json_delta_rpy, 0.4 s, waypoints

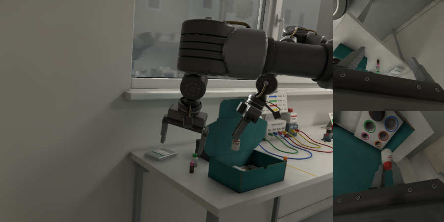R 507 11 984, 34 23 -91, -55 83 0, 18. L 571 257 978, 26 -19 -95, 91 39 17, 110. Base. Camera 57 988 1248, 61 -77 -18, -77 -63 7

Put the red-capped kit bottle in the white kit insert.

{"right": {"position": {"x": 5.5, "y": -0.6, "z": -78.8}, "rotation": {"roll": 0.4, "pitch": -0.2, "yaw": 0.7}, "grip": 0.12}, "left": {"position": {"x": -0.1, "y": -0.3, "z": 0.0}}}
